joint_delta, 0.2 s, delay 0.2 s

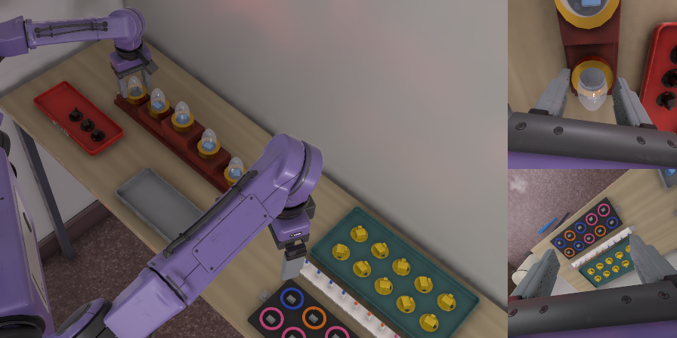R joints 152 22 41 67 10 -126 70, 520 -212 415, 0 0 -100, 0 100 0, 94. L joints 124 90 53 95 -57 -105 141, 436 534 72, 0 0 -100, -98 -22 0, 58. Torso joints 734. Base. Camera 260 -685 1323, 24 55 -80, 94 -35 5

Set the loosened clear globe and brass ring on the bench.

L500499500499500500500492 B500500500
